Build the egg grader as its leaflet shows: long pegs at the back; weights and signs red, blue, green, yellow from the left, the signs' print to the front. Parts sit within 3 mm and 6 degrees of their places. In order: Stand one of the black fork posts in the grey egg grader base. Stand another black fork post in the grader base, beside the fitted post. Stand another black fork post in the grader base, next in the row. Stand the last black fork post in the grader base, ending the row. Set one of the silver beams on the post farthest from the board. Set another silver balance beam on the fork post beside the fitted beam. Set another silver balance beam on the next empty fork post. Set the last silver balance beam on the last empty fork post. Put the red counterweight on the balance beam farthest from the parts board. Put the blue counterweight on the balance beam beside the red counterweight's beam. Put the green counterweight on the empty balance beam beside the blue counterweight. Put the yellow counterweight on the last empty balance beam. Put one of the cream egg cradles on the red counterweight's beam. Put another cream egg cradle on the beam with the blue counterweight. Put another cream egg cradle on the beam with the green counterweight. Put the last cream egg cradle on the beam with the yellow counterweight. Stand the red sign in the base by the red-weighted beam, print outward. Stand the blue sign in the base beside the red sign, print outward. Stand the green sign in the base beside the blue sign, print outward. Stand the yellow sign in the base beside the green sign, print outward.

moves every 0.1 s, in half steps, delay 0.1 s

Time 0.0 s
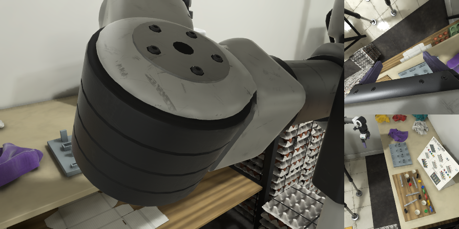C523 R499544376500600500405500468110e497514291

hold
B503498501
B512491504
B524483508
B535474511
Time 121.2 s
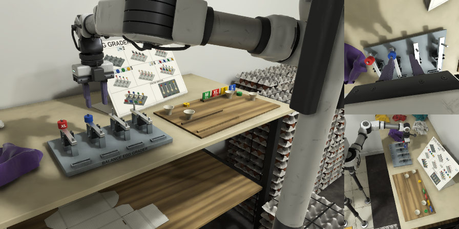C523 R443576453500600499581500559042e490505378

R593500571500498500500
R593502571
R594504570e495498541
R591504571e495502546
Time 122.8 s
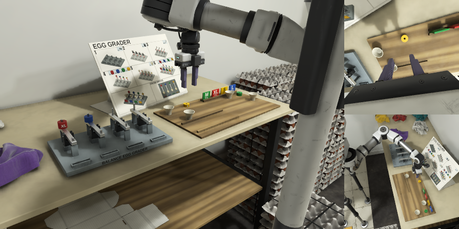C523 R518578510500600499579500562042e495502425

R591504571502498501500
R592504569
R594504570
R591504571
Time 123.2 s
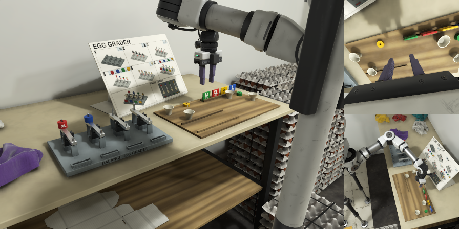C523 R537579525500600500578500562042e503504443

R591504571500498500500
R591502571
R592502569
R587506566
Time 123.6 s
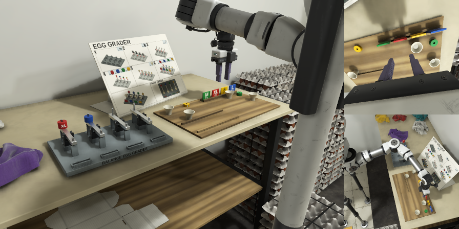C523 R555579539500600499578501563042e517506459

R578510560
R567516551
R556520542
R537530529
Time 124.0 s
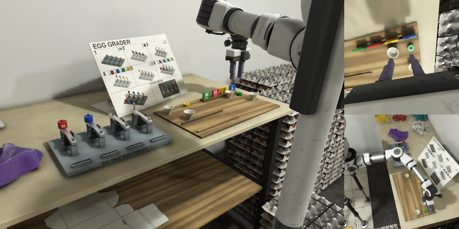C523 R572581551500600499578501563042e532510472

R522534519
R509530508
R505520502
R500510500
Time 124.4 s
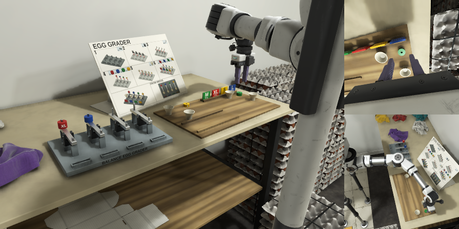C523 R577587556500600499578501563042e539515476

R500504500
R499500502500498500500
R500500500
hold
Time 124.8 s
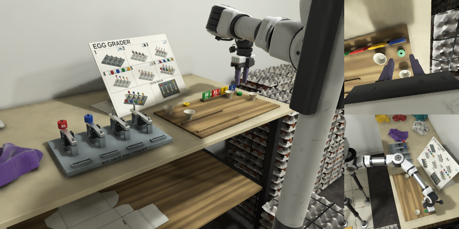C523 R577589556500600500577500563042e539515476

hold
hold
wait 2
R498516499
R498534499
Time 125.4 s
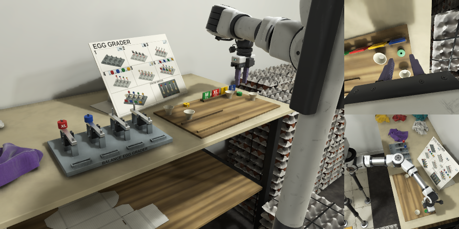C523 R577589556500600500577500564042e539515476

R498550499
R498552499
R500544500
R501534498
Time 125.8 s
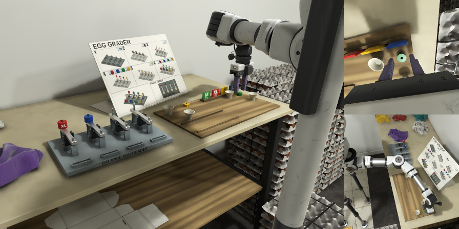C523 R577598555500600499577501564042e539520476

R500518500
hold
R500500500
R503500499500500500476
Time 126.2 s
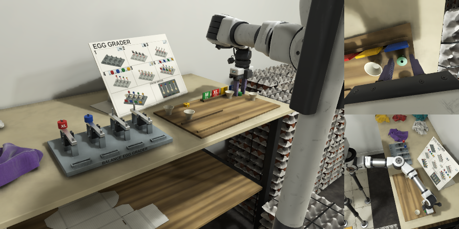C523 R577602555500600500577500564042e539522476

R500500500
R500500500
hold
hold
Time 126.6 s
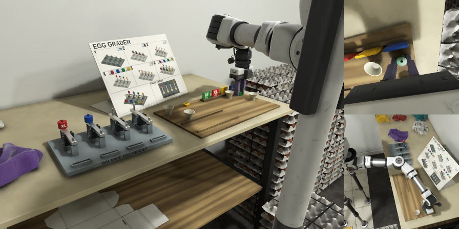C523 R577602555500600500577500564025e539522476

hold
hold
R500500500500500500492
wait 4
R500480500
R495458496
R472440479
R445436461
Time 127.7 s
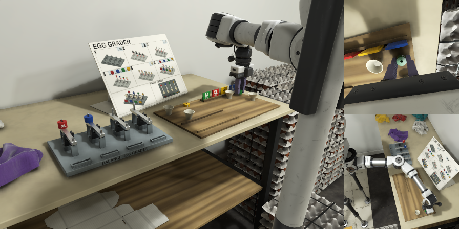C523 R577598555500600500577500564025e539520476

R422448444501502498500
R413464434
R407480429
R407484429
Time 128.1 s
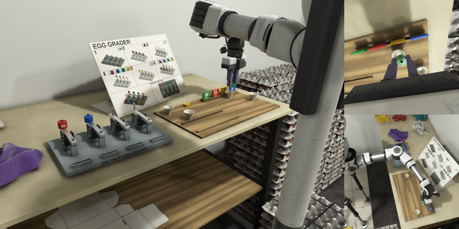C523 R563588545500600501578499563025e523511466

R407486429e428486425
R407484429498502499500
R407484429
R405486428
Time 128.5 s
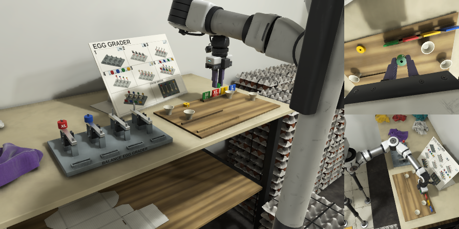C523 R544585531500600500578499563025e508508450

R407486429
R407486429
R409484429498502499500
R407486429
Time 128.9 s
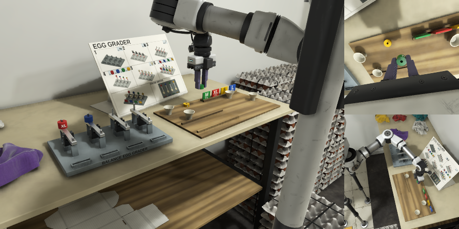C523 R525582516501600500578499562025e497504432

R406486430499502502500
R406486430
R407484429
R407484429498502499500
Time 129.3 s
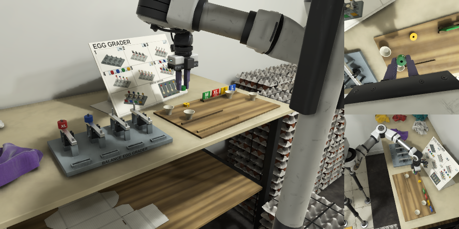C523 R506579502500600500579500561025e492502415

R409486429
R408486431
R406486430500500500500
R407486429
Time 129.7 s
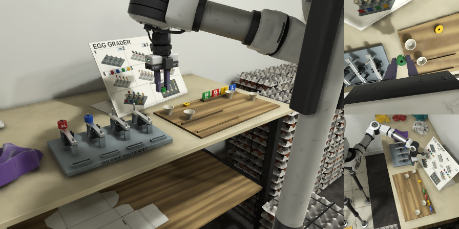C523 R488576487501600499580500560025e490500399

R407486429500502500500
R408486431
R411488433
R418492438
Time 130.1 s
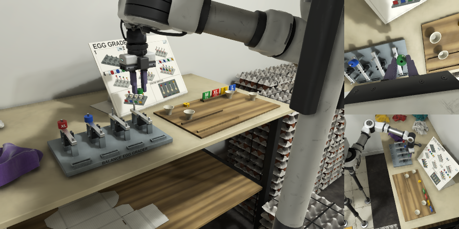C523 R469573473501600500580500559025e490500387

R430500445
R441510455
R457524468
R472532479
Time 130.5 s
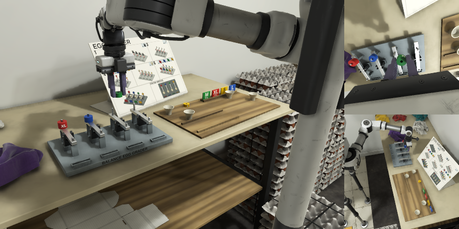C523 R454573461501600499580499559025e491502380

R486530492499502502500
R496520498
R502510501
hold
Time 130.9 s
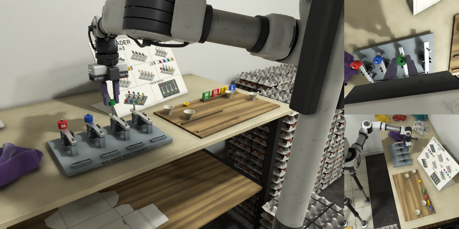C523 R450578459501600499581500559025e490505380

hold
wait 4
R500502500
R500504500
R500508500
